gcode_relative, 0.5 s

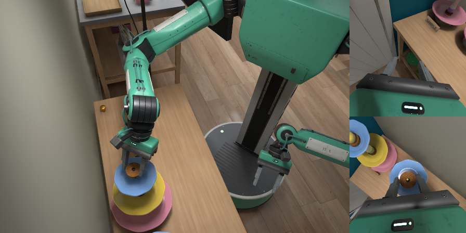R 743 -151 321, 41 7 -91, 22 -97 3, 48. L 437 195 120, 70 17 -70, 23 -97 -1, 59. Base. Camera 956 170 1051, -48 -37 -79, -62 79 1

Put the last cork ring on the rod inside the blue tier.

T1 G91 G1 X0.8 Y0.9 Z-5.5 A0.0 B0.0 C0.0 S38.1
